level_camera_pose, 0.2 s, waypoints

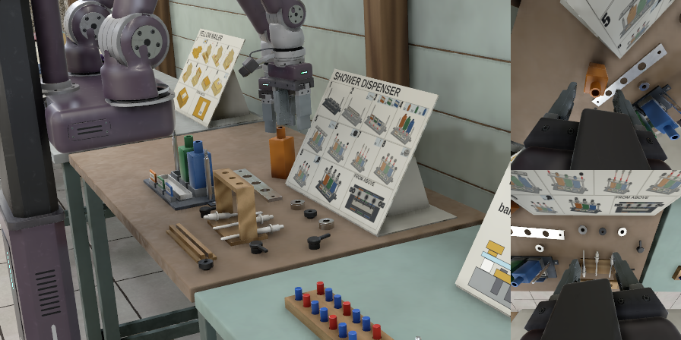R 50 405 1739, 0 100 0, 57 0 -82, 62. L 26 480 2040, 0 100 0, -61 0 -79, 70. Base. Camera 615, -2 28 96, 100 7 0
R512601685500600500557500418062 L506620760500600500439500421070 B500500500

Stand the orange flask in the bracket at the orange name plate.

L506627760500600500439500421070
